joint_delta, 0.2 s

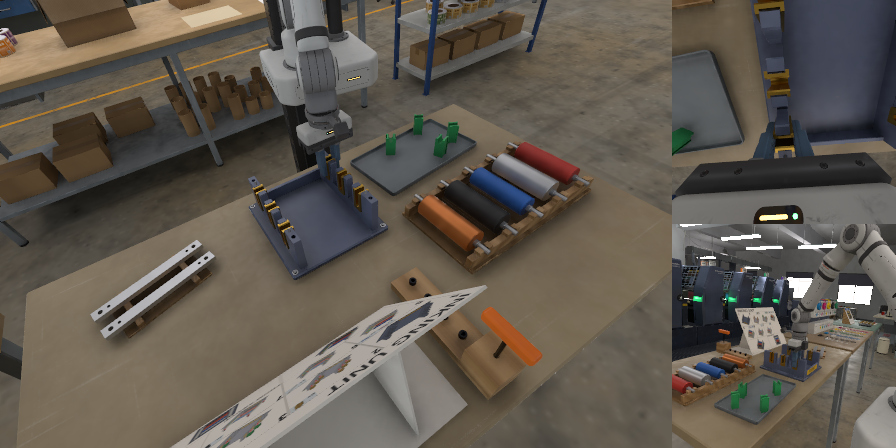R joints 12 37 108 0 35 -23, 561 -109 67, -1 0 -100, 19 -98 0, 22. Torso joints 568. Base. Camera 1176 -272 552, -66 17 -73, 35 93 -9

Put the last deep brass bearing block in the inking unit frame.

R500500500500500500511
